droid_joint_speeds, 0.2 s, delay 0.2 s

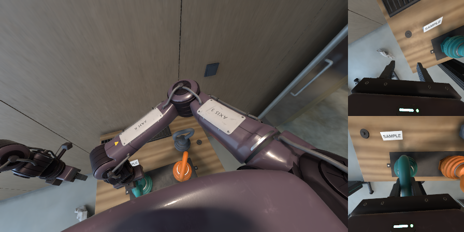R joints 82 -14 -109 95 -74 -9 15, 266 122 204, 0 -1 -100, 7 -100 1, 25. L joints 101 80 -124 116 -69 -8 -86, 359 367 227, 0 0 -100, -50 -86 0, 60. Torso joints 922. Base. Camera 128 -21 819, 57 -19 -80, -31 -95 0

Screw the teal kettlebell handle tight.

[0.03, -0.01, -0.03, 0.00, 0.01, 0.01, 0.17, 1.00, 0.00, -0.01, 0.00, -0.01, 0.01, 0.00, 0.00, 0.46, 0.001, 0.000, 0.000, 0.00]
